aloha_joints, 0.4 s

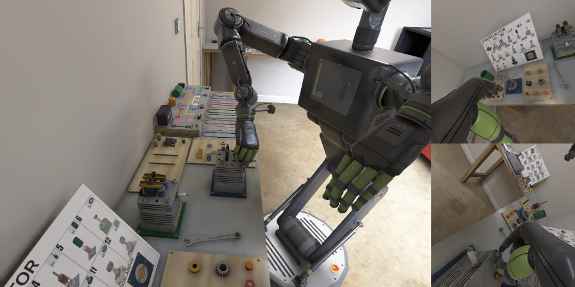R joints 115 27 -134 122 44 -20 42, 405 -21 132, 26 -3 -96, 17 98 2, 7, tips 15 31 124, 16 63 126, 6 44 74, -10 40 66, -21 40 59. L joints 54 71 -15 123 76 -102 37, 405 344 339, 0 0 -100, -100 0 0, 96, tips 15 12 123, 21 -106 124, 4 -106 125, -13 -107 122, -28 -104 102. Torso joints 445. Base. Camera 780 530 652, -36 -74 -56, -90 43 2
[0.945, 1.232, -0.270, 2.152, 1.322, -1.783, 0.652, 1.00, 0.015, 0.012, 0.123, 0.021, -0.106, 0.124, 0.004, -0.106, 0.125, -0.013, -0.107, 0.122, -0.028, -0.104, 0.102, 2.007, 0.471, -2.347, 2.131, 0.771, -0.350, 0.741, 0.07, 0.015, 0.031, 0.124, 0.016, 0.063, 0.126, 0.006, 0.044, 0.074, -0.010, 0.040, 0.066, -0.021, 0.040, 0.059, 0.445, 0.000, 0.000, 0.000]

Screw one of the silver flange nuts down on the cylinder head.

[0.946, 1.232, -0.270, 2.152, 1.322, -1.784, 0.652, 1.00, 0.015, 0.012, 0.123, 0.021, -0.106, 0.124, 0.004, -0.106, 0.125, -0.013, -0.107, 0.122, -0.028, -0.104, 0.102, 1.996, 0.473, -2.334, 2.131, 0.775, -0.369, 0.757, 0.00, 0.015, 0.039, 0.122, 0.016, 0.054, 0.123, 0.006, 0.044, 0.072, -0.010, 0.040, 0.064, -0.021, 0.040, 0.058, 0.445, 0.000, 0.000, 0.000]
